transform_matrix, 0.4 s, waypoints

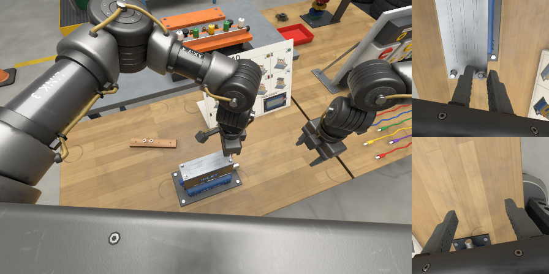R 398 -310 184, 0 1 -100, -92 -39 -1, 68. L 399 -50 179, 1 0 -100, 99 16 1, 21. Base. Head 3 60. Camera 116 3 749, 50 2 -87, 5 -100 0
right matrix: 0.392 -0.920 0.004 0.398 -0.920 -0.392 0.008 -0.310 -0.006 -0.007 -1.000 0.184; gripper: 0.068
left matrix: -0.156 0.988 0.007 0.399 0.988 0.156 0.000 -0.050 -0.001 0.007 -1.000 0.179; gripper: 0.021
base: 0.000 0.000 0.000
head: 0.050 1.051

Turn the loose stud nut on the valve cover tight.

right matrix: 0.392 -0.920 0.004 0.398 -0.920 -0.392 0.007 -0.310 -0.005 -0.006 -1.000 0.184
left matrix: -0.631 0.776 0.004 0.399 0.776 0.631 0.001 -0.050 -0.002 0.003 -1.000 0.179; gripper: 0.000
